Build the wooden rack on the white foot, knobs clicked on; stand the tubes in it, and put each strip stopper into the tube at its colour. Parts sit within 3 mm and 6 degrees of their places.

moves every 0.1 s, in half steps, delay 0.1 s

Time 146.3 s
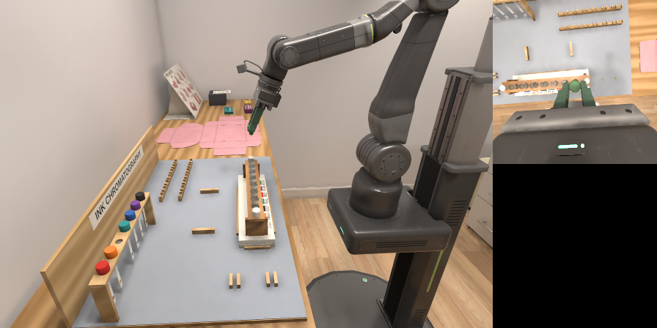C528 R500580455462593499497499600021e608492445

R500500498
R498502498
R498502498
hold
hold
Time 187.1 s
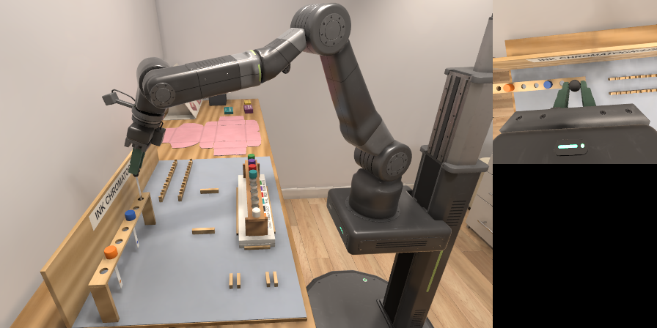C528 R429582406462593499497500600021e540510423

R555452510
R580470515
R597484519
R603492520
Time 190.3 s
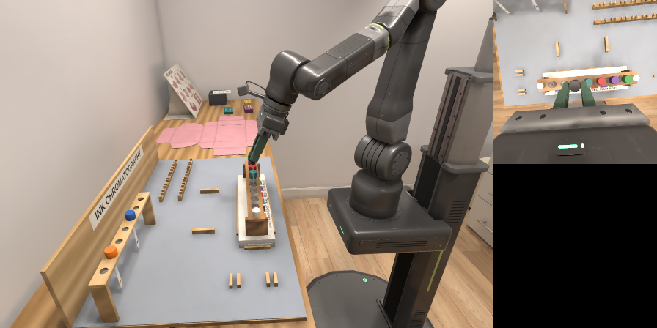C528 R501589419462592500497499600021e599491446

R500564502
R500552500
R500540500
R502530500
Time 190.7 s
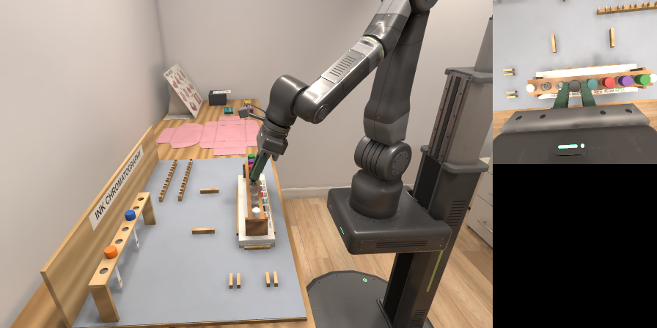C528 R501602419462592500497499600021e593491442

R502524502
R500518502
R502518502
hold
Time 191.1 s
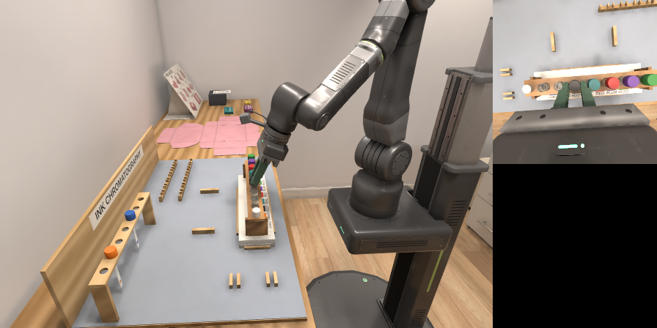C528 R501604419460592500497499600021e591491441

hold
hold
R500508502
R500504502500500496510
R500502502500500496504
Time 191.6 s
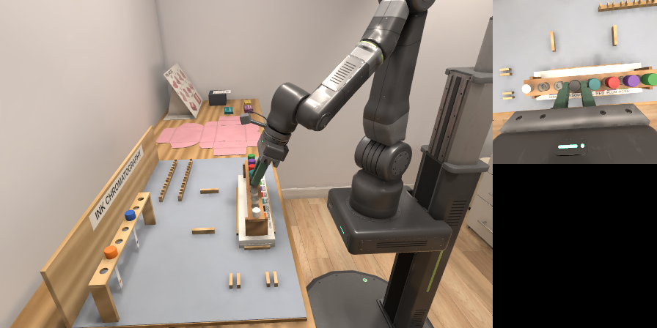C528 R501604419461592499497499600021e591492441

hold
hold
R500498500
R500480500
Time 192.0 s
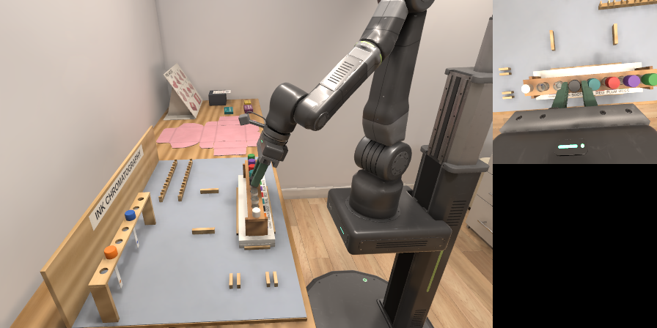C528 R501604419462593500497499600025e591492441

R498462498500500500504
R486454487
R473456473
R453470455
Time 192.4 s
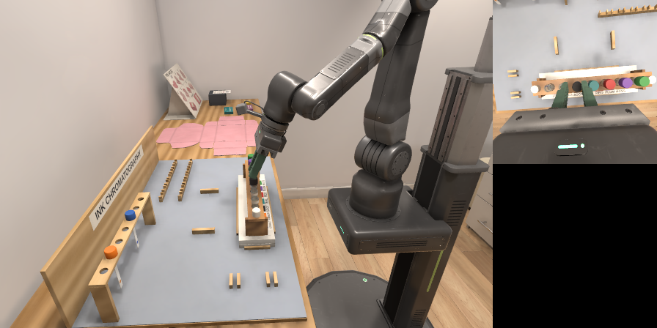C528 R498595416462592500497499600029e593491442

R437482439
R428494432
R428498432
R428500432
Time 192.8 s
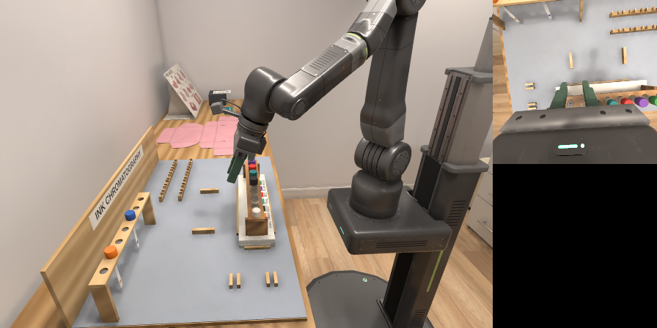C528 R483593401462593500497499600029e579494433

R428500432
R428500432
R430500432
R430498432
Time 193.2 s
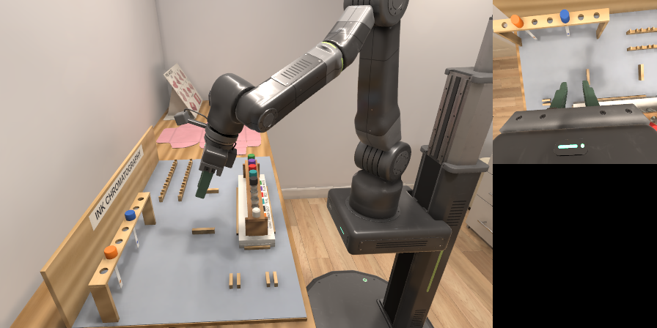C528 R466593386463593500497499600029e564499421

R430498432
R430498432
R430500434
R430500434
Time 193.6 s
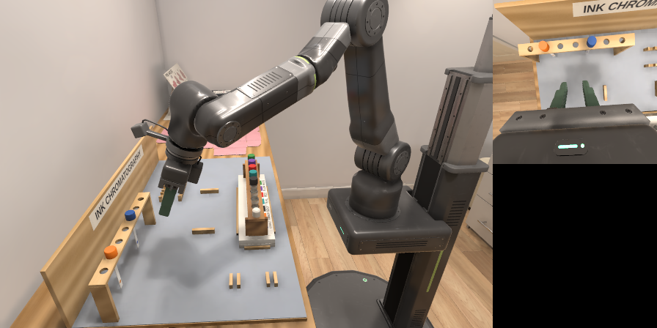C528 R450593370463593500497499600029e550509409

R430502436498500500500
R435510443
R442520454
R459524473
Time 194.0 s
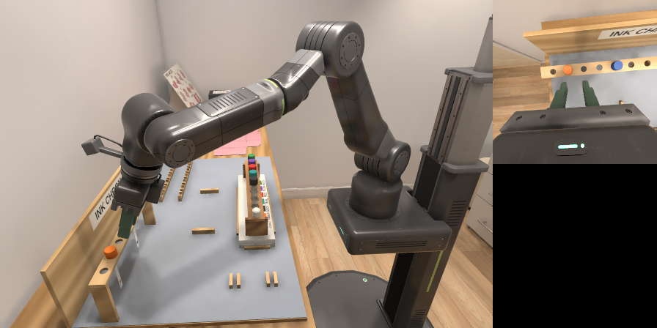C528 R435596357463593500497499600029e537522399

R477526489
R492514499
R498504502
hold
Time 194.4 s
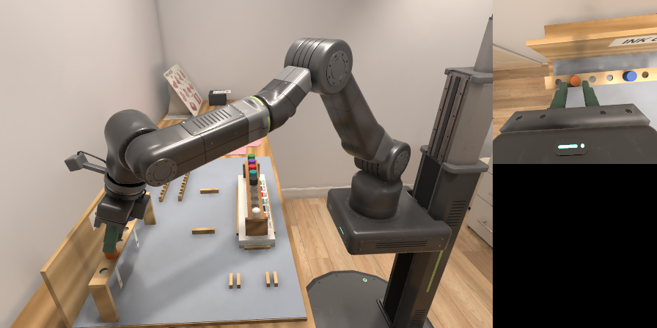C528 R432600355463593499497499600029e534526397

hold
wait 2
R504496504
hold
R504496504
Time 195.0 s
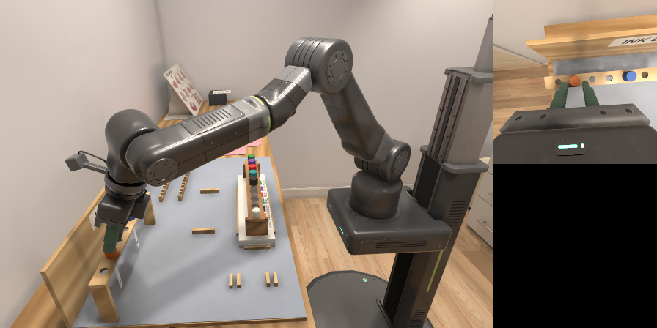C528 R432599356463593499497500600029e534525397

hold
hold
hold
R496512502
R492526501
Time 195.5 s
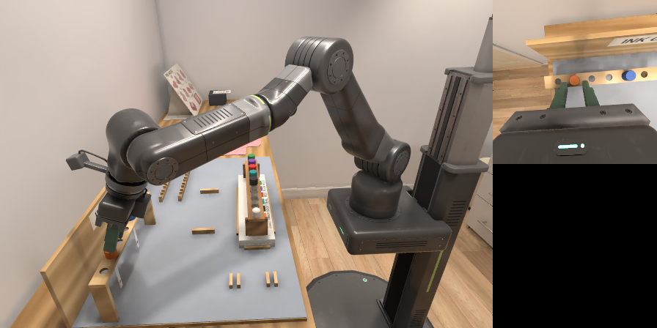C528 R432600356463593499497500600029e534526397

R490528501
R494520503
R498510502
R500502502
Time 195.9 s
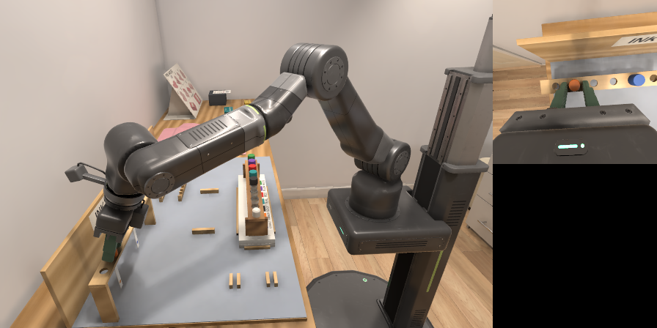C528 R430606356463593499497500600029e532528396

hold
R502498502500500500471
hold
hold
hold
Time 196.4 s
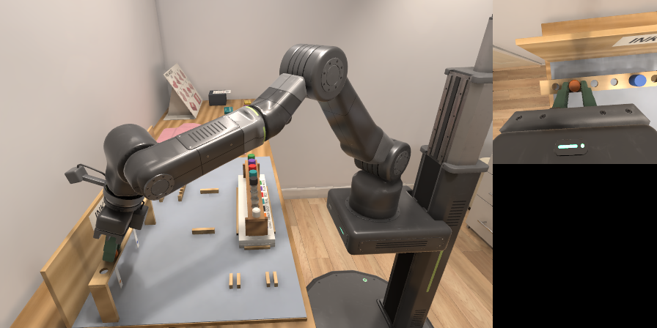C528 R430606356463593499497499600021e532528396

hold
hold
R502474502
R502450502
R502422504
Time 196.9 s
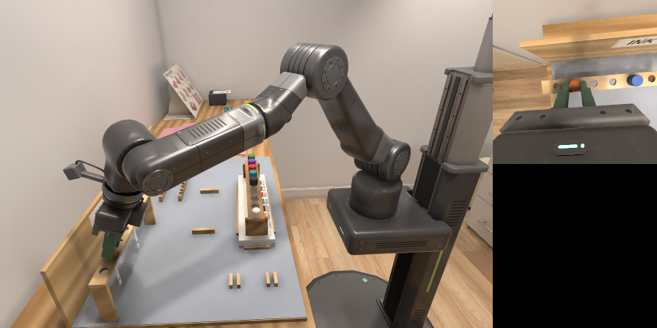C528 R430600356463593499497500600021e533527397

R502406504
R504406504
R509420509
R529438523
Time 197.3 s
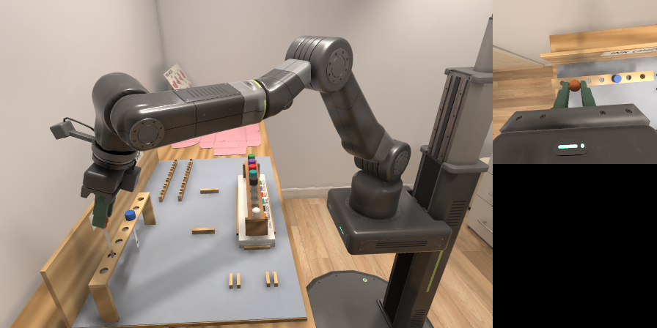C528 R430581356463593499497499600021e535524398

R551454540
R571470554
R582486563
R586494567500500500500
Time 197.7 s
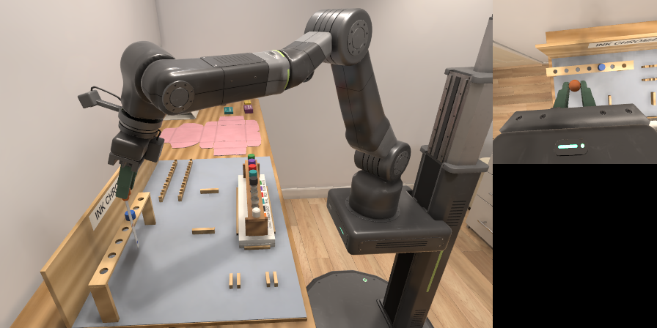C528 R445575367462593499497500600021e549510409

R586494567
R586494567
R586496567
R586496567
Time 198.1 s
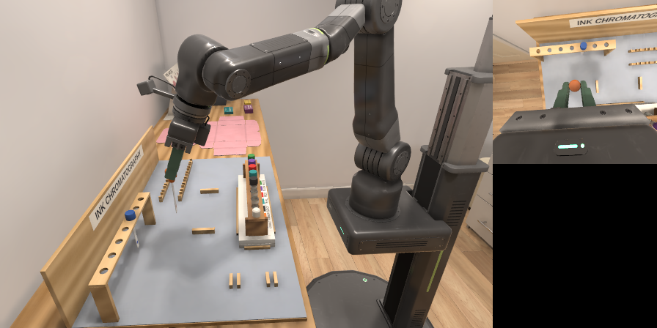C528 R464574381462592499497500600021e566498422

R586494567
R586494567
R586494565
R586496565
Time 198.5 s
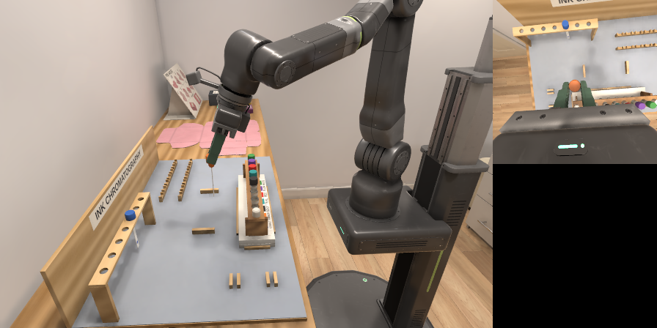C528 R483573396462592499497500600021e584493435

R584498563
R575508558
R562518549
R540528532
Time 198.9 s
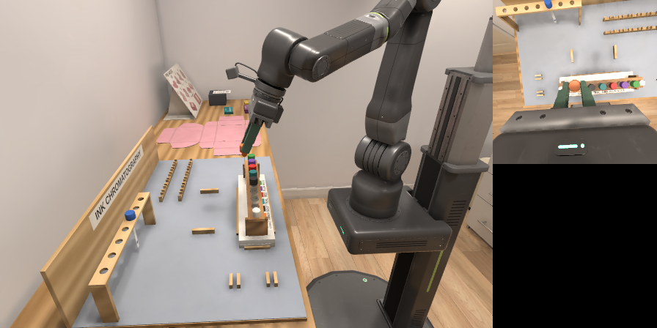C528 R499575408462592499497500600021e600491447

R518530514
R504520504
hold
hold
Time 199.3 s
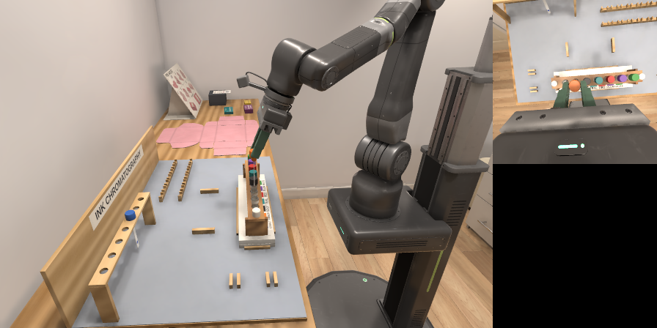C528 R502579410462593499497500600021e601491448

R500500502
R500502502
R500508500
R502518500
R502528500
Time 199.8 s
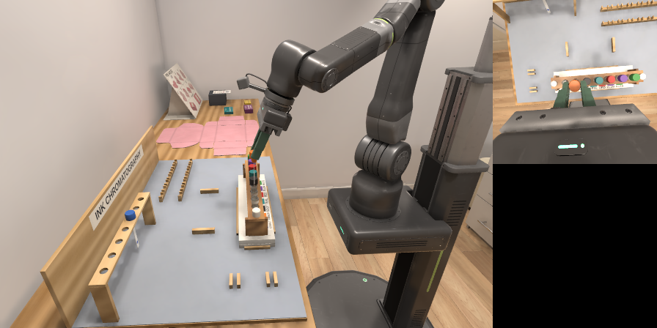C528 R502581410462593499497500600021e600491447

R500538500
R500554500
R500566502
R500564502
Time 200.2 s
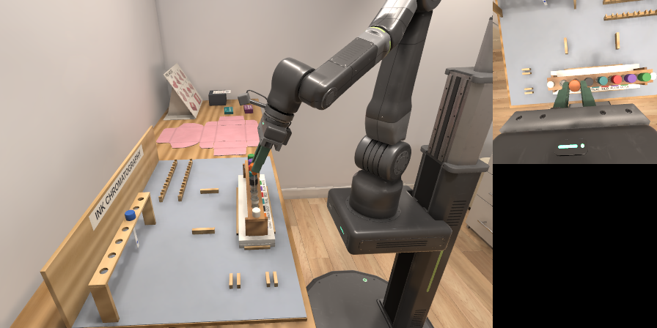C528 R502593410462593499497500600021e595491443

R500554500
R500542500
R500530500
R502522502
